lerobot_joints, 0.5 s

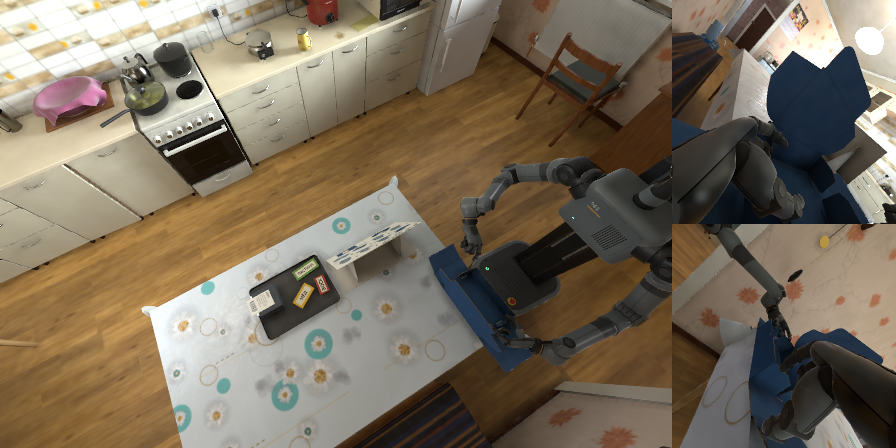R joints -2 39 -3 123 81 -64 -60, 496 -178 91, 35 28 -89, 18 92 36, 45, tips 17 6 124, 28 90 125, 6 44 75, -13 40 66. L joints 0 22 -1 101 92 -49 21, 561 141 79, 3 -99 -12, -99 -4 9, 44, tips 16 -6 122, 28 -91 124, 6 -43 75, -13 -40 67. Torso joints 595. Base. Camera 1182 35 1403, -13 -43 -89, -90 42 -7
{"right_j1.pos": -2.1, "right_j2.pos": 39.3, "right_j3.pos": -3.2, "right_j4.pos": 123.2, "right_j5.pos": 80.8, "right_j6.pos": -64.1, "right_j7.pos": -59.7, "right_grip.pos": 47, "right_thumb_x.pos": 17.2, "right_thumb_y.pos": 5.9, "right_thumb_z.pos": 123.7, "right_index_x.pos": 27.5, "right_index_y.pos": 90.5, "right_index_z.pos": 125.4, "right_middle_x.pos": 5.6, "right_middle_y.pos": 44.1, "right_middle_z.pos": 74.6, "right_ring_x.pos": -13.1, "right_ring_y.pos": 40.3, "right_ring_z.pos": 66.3, "left_j1.pos": 0.2, "left_j2.pos": 21.8, "left_j3.pos": -1.0, "left_j4.pos": 100.8, "left_j5.pos": 91.7, "left_j6.pos": -49.4, "left_j7.pos": 21.4, "left_grip.pos": 46, "left_thumb_x.pos": 15.7, "left_thumb_y.pos": -6.5, "left_thumb_z.pos": 122.3, "left_index_x.pos": 27.6, "left_index_y.pos": -91.3, "left_index_z.pos": 124.2, "left_middle_x.pos": 5.6, "left_middle_y.pos": -43.4, "left_middle_z.pos": 74.9, "left_ring_x.pos": -13.1, "left_ring_y.pos": -40.4, "left_ring_z.pos": 67.0, "t1.pos": 594.6, "forward.pos": 0.0, "left.pos": 0.0, "turn_left.pos": 0.0}

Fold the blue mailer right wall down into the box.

{"right_j1.pos": -18.3, "right_j2.pos": 38.1, "right_j3.pos": -0.6, "right_j4.pos": 128.6, "right_j5.pos": 76.0, "right_j6.pos": -52.8, "right_j7.pos": -85.9, "right_grip.pos": 32, "right_thumb_x.pos": 17.1, "right_thumb_y.pos": 11.4, "right_thumb_z.pos": 123.7, "right_index_x.pos": 26.8, "right_index_y.pos": 83.9, "right_index_z.pos": 125.4, "right_middle_x.pos": 5.6, "right_middle_y.pos": 43.4, "right_middle_z.pos": 72.5, "right_ring_x.pos": -13.1, "right_ring_y.pos": 40.2, "right_ring_z.pos": 65.9, "left_j1.pos": 0.6, "left_j2.pos": 21.3, "left_j3.pos": -1.0, "left_j4.pos": 98.5, "left_j5.pos": 92.5, "left_j6.pos": -50.0, "left_j7.pos": 20.0, "left_grip.pos": 50, "left_thumb_x.pos": 5.7, "left_thumb_y.pos": -5.6, "left_thumb_z.pos": 121.3, "left_index_x.pos": 27.7, "left_index_y.pos": -95.4, "left_index_z.pos": 124.2, "left_middle_x.pos": 5.6, "left_middle_y.pos": -43.4, "left_middle_z.pos": 74.4, "left_ring_x.pos": -13.1, "left_ring_y.pos": -40.4, "left_ring_z.pos": 67.1, "t1.pos": 593.9, "forward.pos": 0.0, "left.pos": 0.0, "turn_left.pos": 0.0}
